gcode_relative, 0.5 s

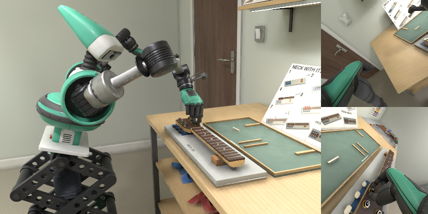R 518 -173 66, 0 0 -100, 11 -99 0, 7, tips 13 30 125, 16 59 125, 7 45 63, -10 42 56, -22 42 51. L 403 231 224, 0 0 -100, -100 0 0, 96, tips 15 12 123, 21 -106 124, 4 -106 125, -13 -107 122, -28 -104 102. Base. Camera 88 -1277 432, 24 94 -25, 97 -26 -5

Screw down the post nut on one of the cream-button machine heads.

T1 G91 G1 X0.7 Y0.8 Z2.8 A0.1 B-0.1 C53.4 S12.8
T1 M100 (thumb) 0.8 -3.0 -0.2
T1 M100 (index) -1.0 5.1 -0.1
T1 M100 (middle) 0.1 -1.0 7.6
T1 M100 (ring) 0.2 -0.7 7.8
T1 M100 (little) 0.8 -2.5 5.5
